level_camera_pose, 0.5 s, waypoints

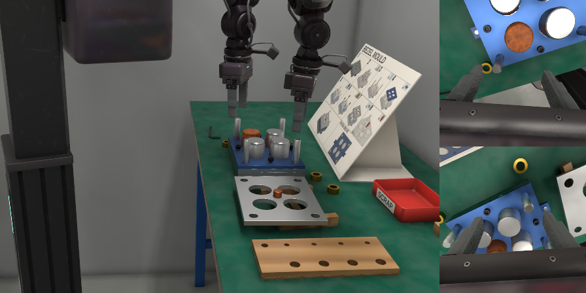R 201 355 1107, -5 100 -1, -26 -2 -97, 80. L 59 355 1202, 4 100 -1, -32 1 -95, 80. Base. Camera 488, 1 36 93, 100 -4 0
R550589527495600499474498403080 L515589551504600499468501405080 B500500500

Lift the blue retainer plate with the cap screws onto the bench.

R550590519500600499438499422080 L515590558500600500437500422080
